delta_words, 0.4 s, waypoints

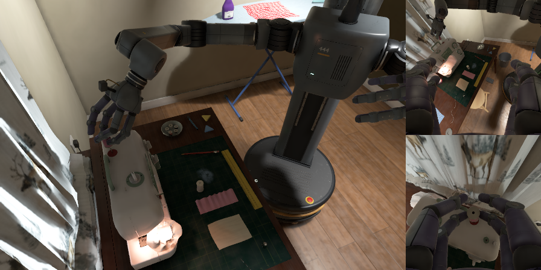R -303 586 533, -57 66 -49, -65 0 76, 20, tips 22 -20 176, 22 20 176, -22 20 176, -22 -20 176. L 399 425 502, -74 52 42, 62 28 73, 151, tips 22 88 176, 22 -88 176, -22 -88 176, -22 88 176. Camera 971, -1 74 67, 100 1 0

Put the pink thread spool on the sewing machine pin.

R down 28 open 1t500500500i500500500m500490497r500512496 L right 0
